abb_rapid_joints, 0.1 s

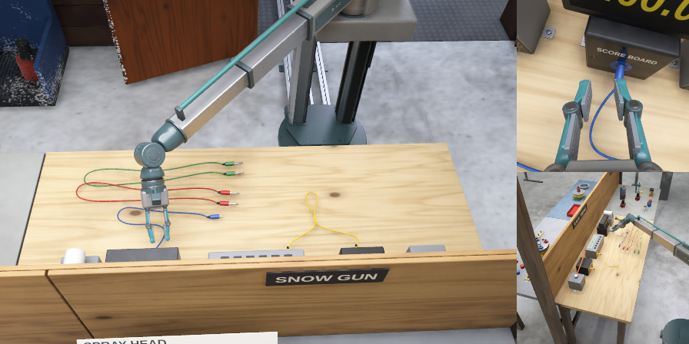R joints 45 83 248 246 42 -57 104, 890 -647 85, 72 7 -69, 22 -97 13, 28. Torso joints 671. Base. Camera 1583 -430 1328, -59 4 -81, 5 100 2
MoveAbsJ [44.5,82.8,248.5,245.6,42.0,-56.8,103.8], vmax, fine, tool0;
g_MoveTo 27.7;
Set_torso [670.8];
Set_base [0.0,0.0,0.0];

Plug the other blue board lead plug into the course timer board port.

MoveAbsJ [46.2,82.9,253.0,250.2,46.4,-67.5,93.2], vmax, fine, tool0;
